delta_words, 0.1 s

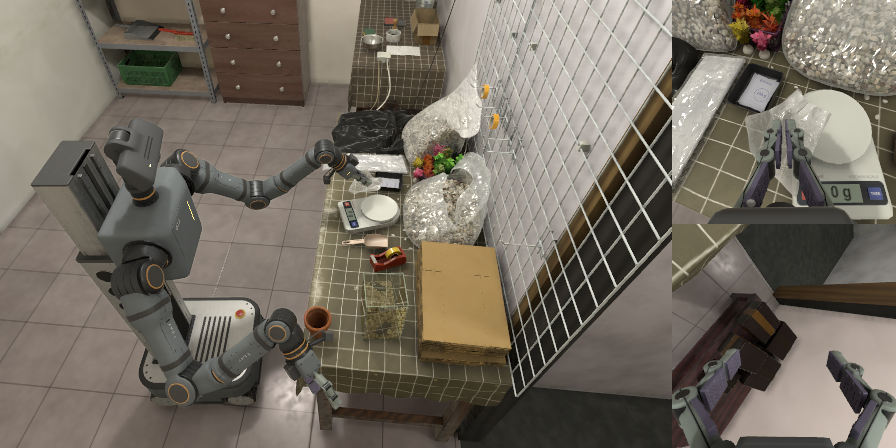R -25 1061 360, 48 72 -50, 48 -69 -54, 106. L 110 1036 1140, 66 73 16, 23 0 -97, 3. Camera 1132, 0 75 67, 100 0 0

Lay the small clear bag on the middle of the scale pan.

R right 0 open 1 L right 31 down 5 near 55 cw 7 tipright 1 close 3
